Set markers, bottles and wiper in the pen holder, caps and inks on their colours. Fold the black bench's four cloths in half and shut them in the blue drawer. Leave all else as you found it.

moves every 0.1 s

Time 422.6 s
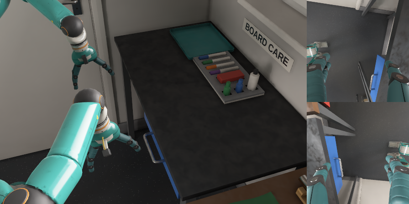C543 R472680384516599505406517470126t500425645i512574647m488573647e448619308 L441680479516599505594483530126t500575645i512426647m488426647e371600514

done
